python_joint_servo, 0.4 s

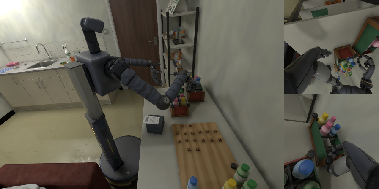R joints 26 42 -17 89 35 -68 19, 602 -390 919, 0 0 -100, 99 -10 0, 31, tips 15 24 124, 24 70 125, 6 70 125, -10 41 61, -22 40 56. L joints 68 10 -85 46 -46 67 -89, 575 -94 972, -28 -96 7, 9 5 99, 96, tips 15 12 123, 21 -106 124, 4 -106 125, -13 -107 122, -28 -104 102. Torso joints 772. Base. Camera -310 -907 1572, 51 67 -54, 73 -67 -13
right.servo_j([0.447, 0.740, -0.295, 1.556, 0.610, -1.183, 0.329])
right.gripper.move(0.031)
right.move_thumb(0.015, 0.024, 0.124)
right.move_index(0.024, 0.070, 0.125)
right.move_middle(0.006, 0.070, 0.125)
right.move_ring(-0.010, 0.041, 0.061)
right.move_little(-0.022, 0.040, 0.056)
left.servo_j([1.179, 0.183, -1.488, 0.803, -0.811, 1.178, -1.545])
left.gripper.move(0.096)
left.move_thumb(0.015, 0.012, 0.123)
left.move_index(0.021, -0.106, 0.124)
left.move_middle(0.004, -0.106, 0.125)
left.move_ring(-0.013, -0.107, 0.122)
left.move_little(-0.028, -0.104, 0.102)
torso.move(0.772)
base.move(0.000, 0.000, 0.000)

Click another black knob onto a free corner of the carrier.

right.servo_j([0.486, 0.742, -0.297, 1.558, 0.621, -1.223, 0.325])
right.move_index(0.024, 0.069, 0.125)
right.move_ring(-0.010, 0.041, 0.065)
right.move_little(-0.021, 0.038, 0.059)
left.servo_j([1.178, 0.181, -1.488, 0.799, -0.810, 1.180, -1.547])
